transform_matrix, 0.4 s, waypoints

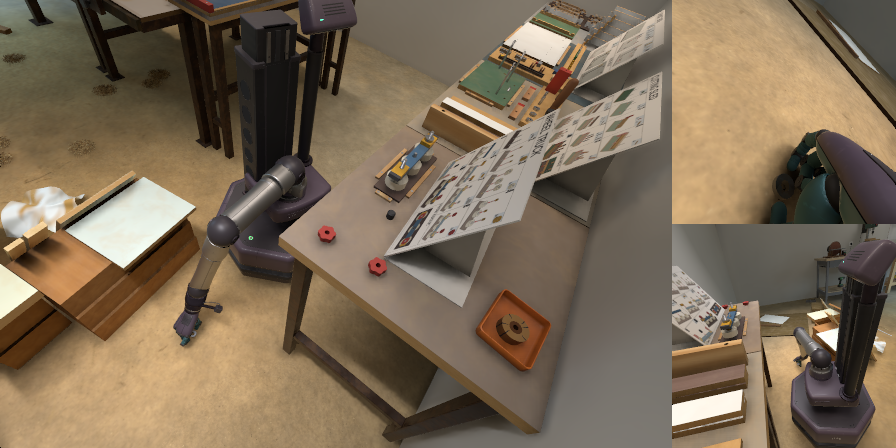R 216 -539 -4, 0 0 -100, 51 -86 0, 23, tips 17 21 106, 17 73 108, 6 43 74, -10 40 66, -22 39 60. Base. Camera 794 -542 1412, -40 48 -78, 61 77 17
matrix: 0.862 0.507 -0.001 0.216 0.507 -0.862 0.001 -0.539 0.000 -0.001 -1.000 -0.004; gripper: 0.023; thumb: 0.017 0.021 0.106; index: 0.017 0.073 0.108; middle: 0.006 0.043 0.074; ring: -0.010 0.040 0.066; little: -0.022 0.039 0.060
base: 0.000 0.000 0.000

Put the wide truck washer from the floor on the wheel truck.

matrix: 0.862 0.507 -0.002 0.216 0.507 -0.862 0.002 -0.539 0.000 -0.002 -1.000 -0.004; gripper: 0.013; thumb: 0.018 0.025 0.106; index: 0.017 0.064 0.107; middle: 0.006 0.043 0.073; little: -0.021 0.039 0.060
base: 0.000 0.000 0.001
